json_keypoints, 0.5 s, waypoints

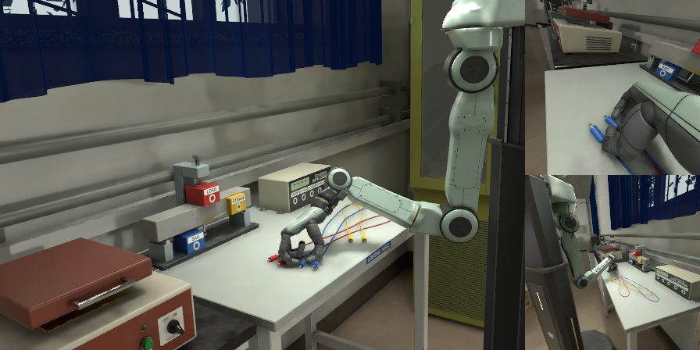R 535 -23 850, 6 43 -90, 100 -10 2, 7, tips 22 37 129, 24 73 131, 8 52 90, -13 49 79. Base. Camera 822 1206 1387, -15 -96 -22, -98 17 -6
{"arm": {"points": [527.6, -74.4, 958.4, 521.7, -22.0, 849.8, 548.1, -24.5, 850.4], "thumb": [22.5, 36.9, 129.2], "index": [24.2, 72.6, 131.2], "middle": [7.7, 52.4, 89.7], "ring": [-13.4, 48.5, 79.3]}, "base": [0.0, 0.0, 0.000]}

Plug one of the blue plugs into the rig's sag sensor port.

{"arm": {"points": [528.7, -74.5, 952.9, 524.2, -21.5, 844.9, 544.5, -23.5, 845.0], "thumb": [23.4, 44.0, 126.7], "index": [25.8, 61.8, 127.9], "middle": [7.6, 52.4, 86.6], "ring": [-13.4, 48.5, 76.3]}, "base": [-0.2, 0.0, 0.000]}
